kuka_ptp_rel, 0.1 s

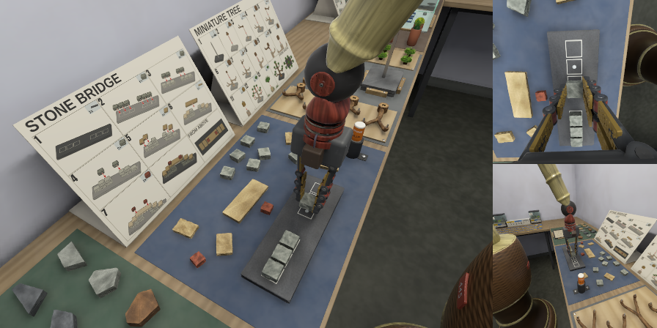R joints 4 15 40 102 0 22 -95, 500 -33 61, 1 0 -100, -100 -1 -1, 29. Torso joints 265. Base. Camera 397 365 545, 39 -60 -70, -86 -51 -4

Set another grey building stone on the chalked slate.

PTP_REL {A1 -0.03, A2 0.26, A3 0.16, A4 -0.12, A5 0.00, A6 -0.30, A7 0.03}
GRIP(23.2)
